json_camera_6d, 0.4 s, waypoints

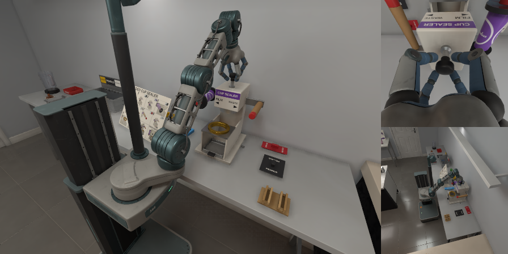R 224 -268 882, 25 62 75, -25 -70 67, 45, tips 0 -33 157, 34 0 157, 0 31 157, -33 0 157. Base. Camera 647, 2 -86 -52
{"arm": {"position": [0.224, -0.268, 0.882], "rotation": [-0.933, 0.358, 0.021, -0.255, -0.701, 0.666], "gripper": 0.045, "thumb": [0.000, -0.033, 0.157], "index": [0.034, 0.000, 0.157], "middle": [0.000, 0.031, 0.157], "ring": [-0.033, 0.000, 0.157]}, "base": [0.000, 0.000, 0.000]}

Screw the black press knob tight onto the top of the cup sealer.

{"arm": {"position": [0.224, -0.267, 0.883], "rotation": [-0.872, 0.480, -0.096, -0.416, -0.626, 0.659], "gripper": 0.035, "thumb": [0.000, -0.026, 0.157], "index": [0.028, 0.000, 0.157], "middle": [0.000, 0.029, 0.157], "ring": [-0.027, 0.000, 0.157]}, "base": [0.000, 0.000, -0.001]}
